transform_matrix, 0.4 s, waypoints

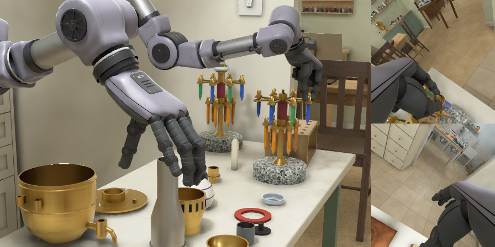R 600 -440 270, 0 0 -100, 100 0 0, 96, tips 15 -12 123, 26 105 124, 5 106 125, -16 106 122, -40 102 103. L 570 402 242, 0 0 -100, -31 -95 0, 1, tips 15 -34 124, 21 -56 126, 5 -44 65, -12 -43 57, -28 -40 52. Base. Camera 989 -1107 506, -45 86 -22, 88 47 1
right matrix: 0.000 1.000 0.000 0.600 1.000 0.000 0.000 -0.440 0.000 0.000 -1.000 0.270; gripper: 0.096; thumb: 0.015 -0.012 0.123; index: 0.026 0.105 0.124; middle: 0.005 0.106 0.125; ring: -0.016 0.106 0.122; little: -0.040 0.102 0.103
left matrix: 0.950 -0.312 0.000 0.570 -0.312 -0.950 0.000 0.402 0.000 0.000 -1.000 0.242; gripper: 0.001; thumb: 0.015 -0.034 0.124; index: 0.021 -0.056 0.126; middle: 0.005 -0.044 0.065; ring: -0.012 -0.043 0.057; little: -0.028 -0.040 0.052
base: 0.000 0.000 0.000

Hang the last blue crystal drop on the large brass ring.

left gripper: 0.003; thumb: 0.015 -0.033 0.124; index: 0.021 -0.058 0.126; ring: -0.012 -0.042 0.057
